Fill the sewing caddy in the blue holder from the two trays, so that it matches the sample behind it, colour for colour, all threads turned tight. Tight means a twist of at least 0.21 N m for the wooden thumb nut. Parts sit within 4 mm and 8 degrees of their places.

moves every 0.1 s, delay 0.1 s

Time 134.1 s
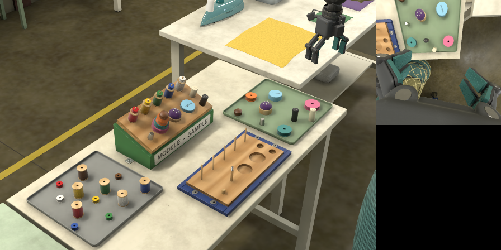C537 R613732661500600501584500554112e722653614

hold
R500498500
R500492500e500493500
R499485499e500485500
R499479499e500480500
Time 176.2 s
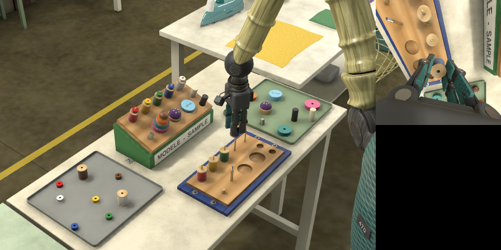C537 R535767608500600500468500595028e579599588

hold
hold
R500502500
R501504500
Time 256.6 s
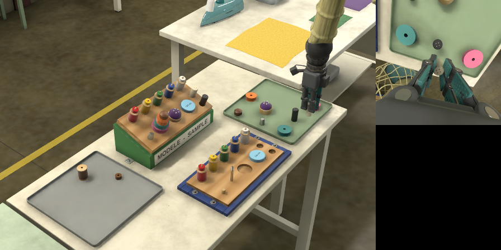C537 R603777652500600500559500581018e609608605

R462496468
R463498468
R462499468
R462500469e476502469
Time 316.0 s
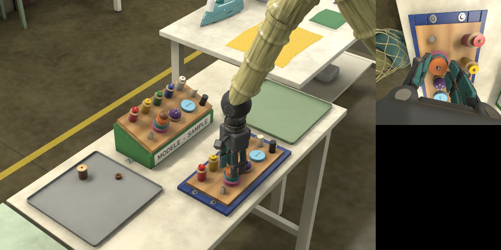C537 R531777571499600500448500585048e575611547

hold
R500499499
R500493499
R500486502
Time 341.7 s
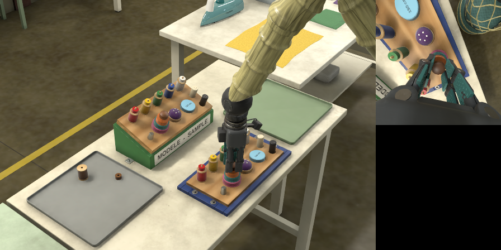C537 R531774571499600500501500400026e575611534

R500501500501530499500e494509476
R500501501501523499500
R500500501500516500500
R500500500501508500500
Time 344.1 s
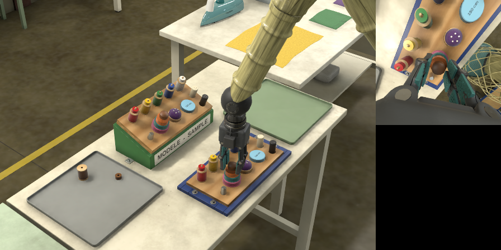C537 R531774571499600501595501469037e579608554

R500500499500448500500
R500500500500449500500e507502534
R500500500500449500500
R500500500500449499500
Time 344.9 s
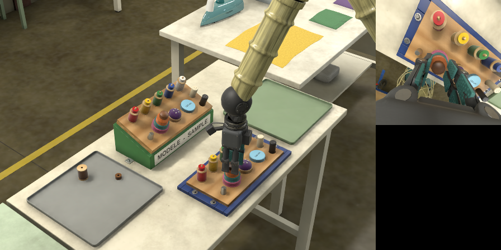C537 R531774571499600501527500596037e586611583

R500500499500448500500
R501499499500448500500e511517543
R501499500500448500500
R500500500500449500500
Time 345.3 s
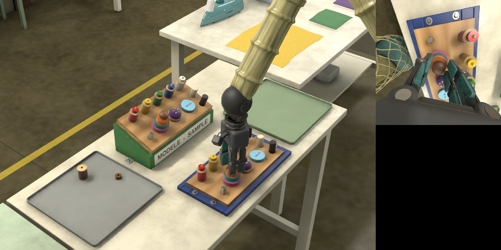C537 R531774571499600501449499586037e591617600

R500500499500452500500e509521536
R499500499500456500500
R500500500500463500500
R500500499500471500500e504514518
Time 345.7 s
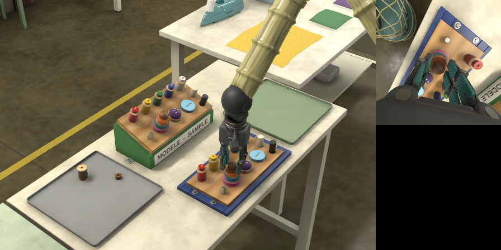C537 R531774571499600500405499532037e595626616

R500500499500478500500
R500500499500484500500
R501500500500491500500
hold
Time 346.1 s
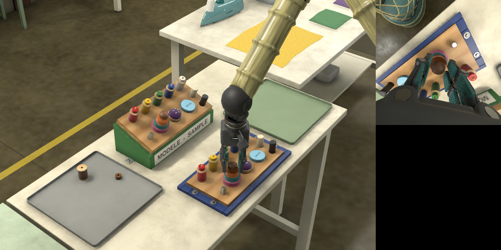C537 R531774571499600500400499501037e596630623

R500499499
R500499499500501500463
hold
hold
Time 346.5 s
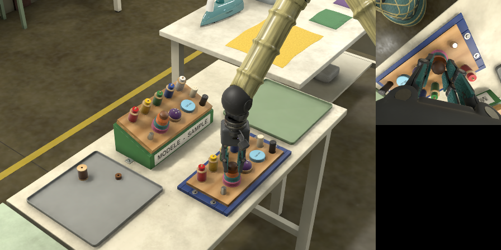C537 R531774571499600500400499501027e597630623

hold
R500500500500501500500
R500500500500510500500
R500500500500521500500e496492489
R500500500500534500500
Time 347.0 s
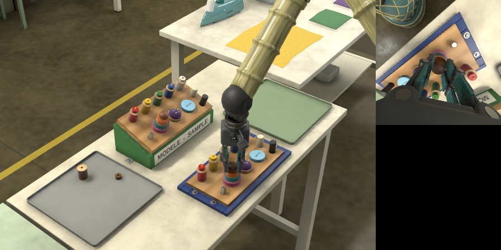C537 R531774571499600500400499507026e596630622

R500500500500545500500e492482472
R500500500501551500500
R500500500501552499500e490479462
R500500500500553499500
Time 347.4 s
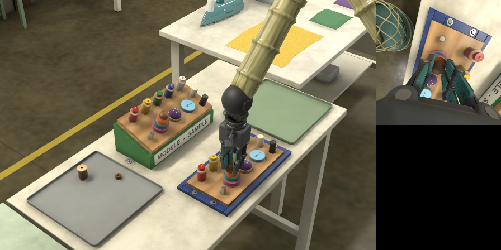C537 R531774571499600500424499565026e593622611

R500500500500552500500
R500500500501552500500e488483457
R500500500501552500500
R500500500501552500500
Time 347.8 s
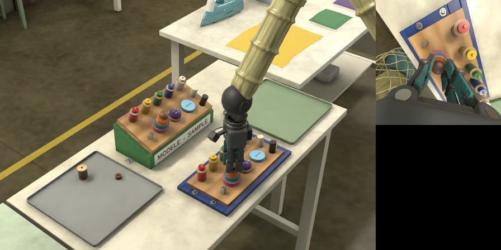C537 R531774571499600500495500600026e589614594

R500500500501552499500
R500500500501552499500
R500500500501552500500e491494463
R500500500501552500500
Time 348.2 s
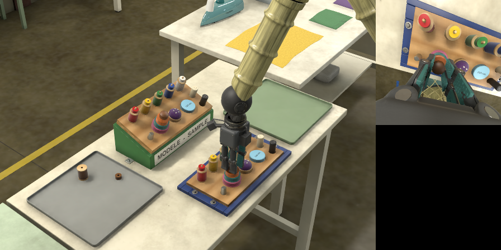C537 R531774571499600500569501572026e585609577

R500501500501552500500
R500501500501552500500
R500501500501552500500
R500501500501552500500e493501467
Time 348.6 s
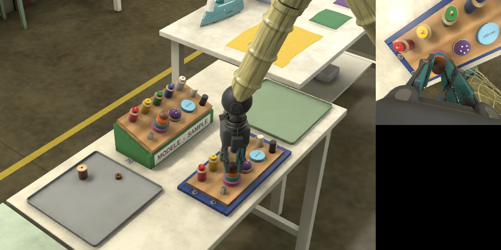C537 R531774571499600500600501500026e581608562

R500501500501552499500
R500501500500552500500
R500501500500552500500
R500501500500552500500
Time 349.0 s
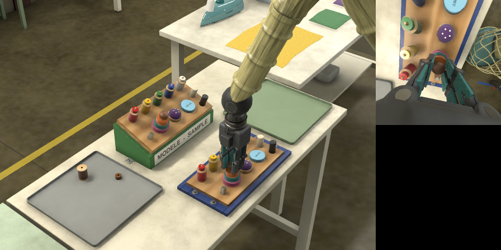C537 R531774571499600500569501427026e578609549

R500501500501552500500e491508463
R500501500501549499500
R500501500500545500500
R500501500500537500500
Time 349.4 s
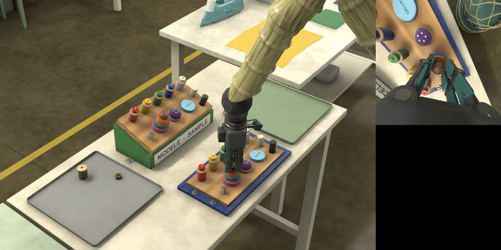C537 R531774571499600500497500400026e575611533

R500501501501529500500
R500501501501523500500
R500501500500516500500
R500501500500509500500
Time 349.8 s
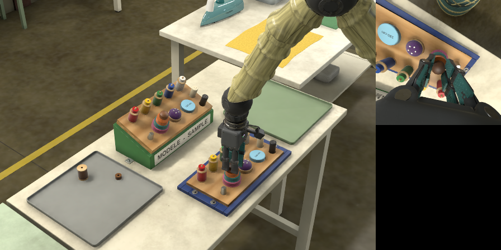C537 R531775571499600500451500413026e572615522

hold
hold
R500501500500499500510
hold
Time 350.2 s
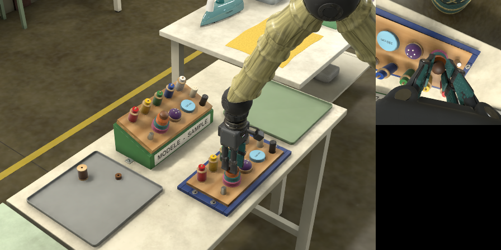C537 R531775571499600500443500418026e572616520

hold
R500500500
R500499500500498500500
R500499500501490500500
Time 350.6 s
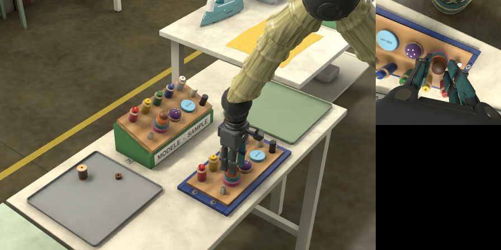C537 R531775571499600500444500417036e572616521

R500500500501479499500
R501500500500466499500
R501500500499455500500e508487539
R501500500500450500500
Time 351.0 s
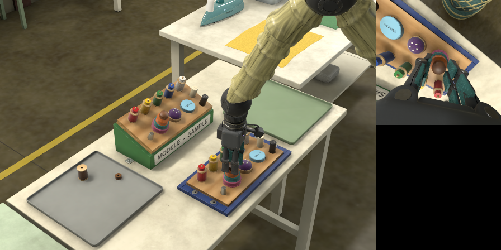C537 R531775571500600501473501404036e573614526

R500499500500449500500e508491538
R499499499500449500500
R500500499500448500500
R501500500500449499500
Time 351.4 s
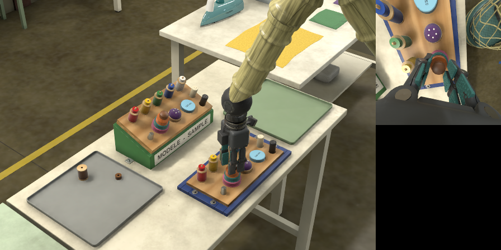C537 R531775571499600501549501413036e577609543

R500499500500449499500e508497533
R500499499500448500500
R500500500500449500500
R500500500500449500500
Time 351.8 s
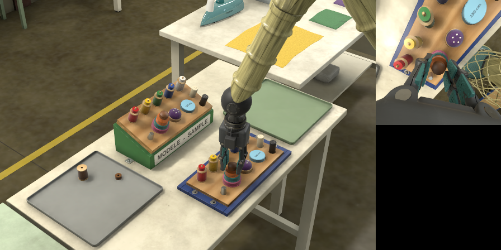C537 R531775571499600501597501475036e580608557

R500500499500449500500
R500500499500449499500
R500500500500449499500e507504535
R500500500500449500500
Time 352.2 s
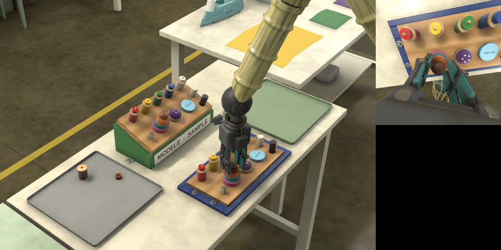C537 R531775571499600501586500552036e583609570

R500500500500449500500
R501500500500449500500
R500499499500449500500e510512542
R500500499500449499500
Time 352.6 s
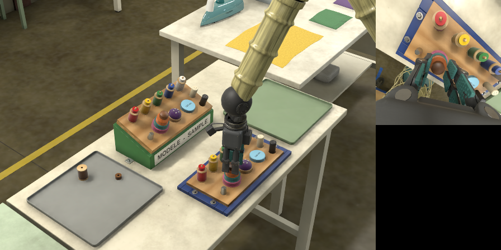C537 R531775571499600501523500597036e587612586

R500500500500448499500
R500500500500448500500
R501499499500450500500e511520540
R501500499500452500500
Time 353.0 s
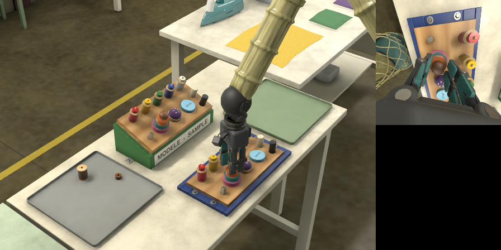C537 R530775571499600501446499584036e591619604

R500500500500456500500
R500500500500463500500
R500500499500470500500e505515521
R500500499500478500500
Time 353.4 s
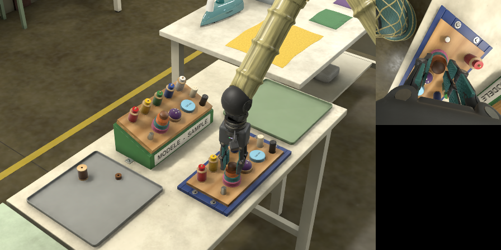C537 R531774571499600501405499532036e595627618

R500500500500484500500
R500500499500491500500
hold
hold
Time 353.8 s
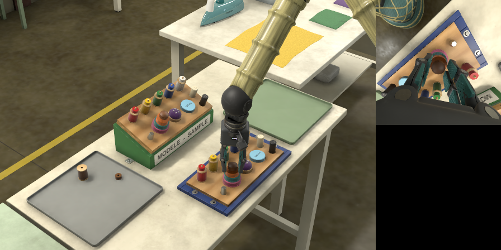C537 R531775571499600501400499507036e596630622

R500500500500500500463
hold
hold
hold
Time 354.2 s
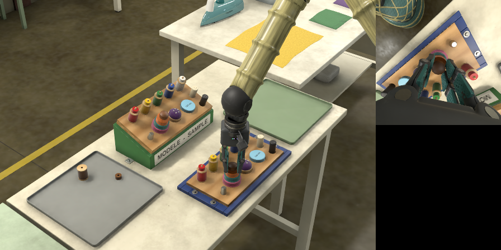C537 R531775571499600501400499506027e596630622

R500499500500502500500
R500499500500511500500
R500499500500522500500
R500499499500535500500e495486481
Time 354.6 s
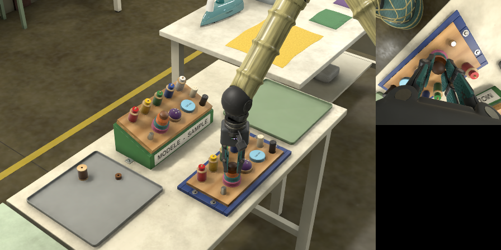C537 R531775571499600501401499513026e596629621

R500500499500546500500
R500500500500552500500
R500500500500554500500e491479462
R500500500501554500500
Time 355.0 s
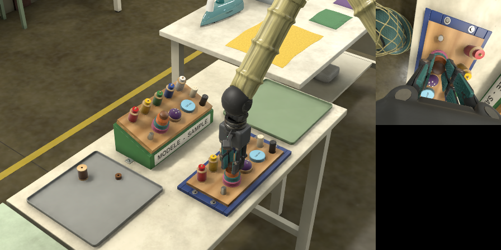C537 R531775571499600500429499571026e593622610

R500500500501554499500
R500500500501554499500e489484458
R500500500501554500500
R500500500501553500500
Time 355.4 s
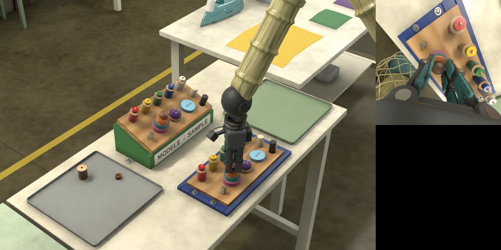C537 R531775571499600500505500600026e588614592

R500500500501553500500
R500500500501553500500
R500500500501553500500e492495464
R500500500501554500500
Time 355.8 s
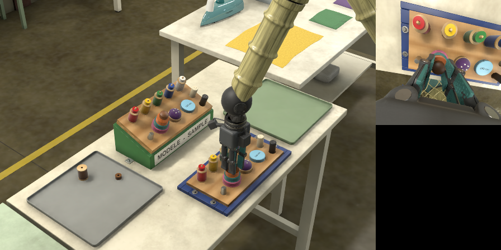C537 R531775571499600500577501564026e584609575

R500500500501553500500
R500500500501553500500
R500500500501553500500
R500500500500553500500e492501468
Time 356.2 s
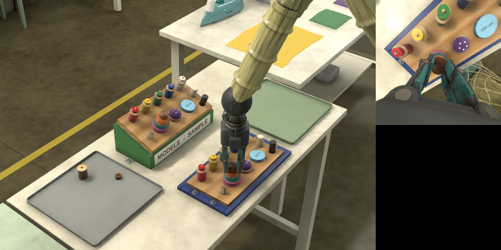C537 R531775571499600500599501486026e581608560

R500500500500554500500
R500500500501554500500e492503466
R500500500501553500500
R500500500500553500500
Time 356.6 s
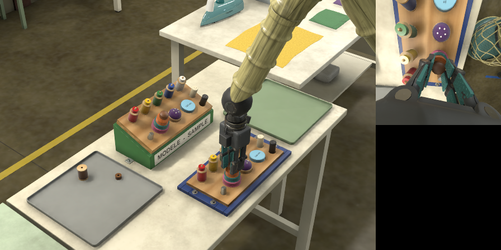C537 R531775571499600500556501417026e577609547

R500500501500553500500
R500500501501548499500
R500500500501542499500
R500500500501534500500
